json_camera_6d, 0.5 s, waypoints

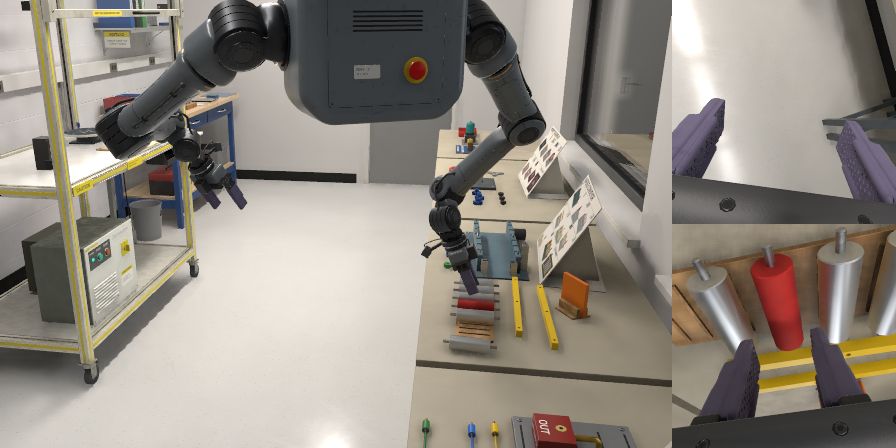R 379 172 1805, 40 89 20, 22 -30 93, 44. L -298 -58 1804, 42 70 58, 80 2 -60, 94. Base. Camera 1657, 0 -95 -31
{"right": {"position": [0.379, 0.172, 1.805], "rotation": [-0.890, 0.330, 0.315, 0.216, -0.302, 0.928], "gripper": 0.044}, "left": {"position": [-0.298, -0.058, 1.804], "rotation": [0.436, -0.713, 0.549, 0.797, 0.023, -0.604], "gripper": 0.094}, "base": [0.000, 0.000, 0.000]}

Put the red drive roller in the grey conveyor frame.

{"right": {"position": [0.388, 0.204, 1.814], "rotation": [-0.890, 0.330, 0.315, 0.216, -0.302, 0.928], "gripper": 0.044}, "left": {"position": [-0.298, -0.058, 1.804], "rotation": [0.436, -0.713, 0.549, 0.797, 0.023, -0.604], "gripper": 0.094}, "base": [0.000, 0.000, 0.000]}
